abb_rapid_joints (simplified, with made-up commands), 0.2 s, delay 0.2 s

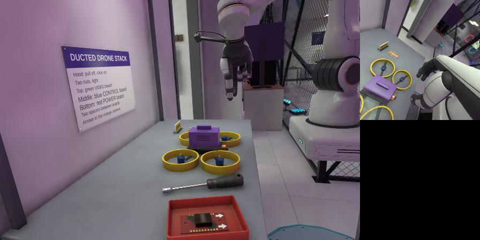R joints -29 -4 121 -65 104 96, 425 56 1101, -1 -3 -100, -2 -100 3, 60, tips 21 26 177, 34 107 178, 9 107 178, -14 57 94, -30 56 84. Torso joints 562. Base. Camera 383 887 1215, 28 -93 -25, -96 -27 -8
MoveAbsJ [-29.4,-4.1,120.7,-65.2,104.2,96.5], v10, fine, tool0;
g_MoveTo 60.3;
Set_thumb [21.1,25.5,176.6];
Set_index [33.9,107.4,177.9];
Set_middle [8.7,107.0,177.9];
Set_ring [-14.0,56.8,93.5];
Set_little [-30.0,55.5,84.3];
Set_torso [562.0];
Set_base [0.0,0.0,0.0];

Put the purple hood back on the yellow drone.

Stop;
